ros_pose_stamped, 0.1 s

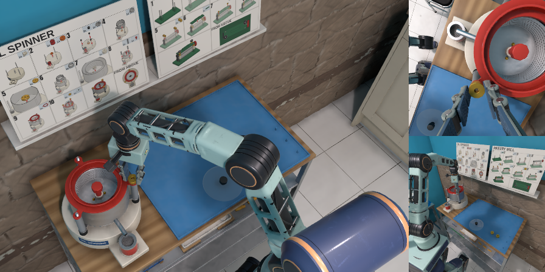R 537 69 237, 0 0 -100, 92 40 0, 28. Base. Camera -3 525 1445, 32 -48 -82, -78 -62 6
pose: {position: {x: 0.5369, y: 0.0695, z: 0.2372}, orientation: {x: -0.549, y: -0.836, z: 0.000, w: 0.001}}
gripper: {position: 0.0281}
base: {forward: 0.0000, left: 0.0000, turn_left: 0.000}

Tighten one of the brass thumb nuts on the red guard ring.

pose: {position: {x: 0.5371, y: 0.0696, z: 0.2373}, orientation: {x: -0.729, y: -0.684, z: -0.001, w: 0.001}}
gripper: {position: 0.0000}
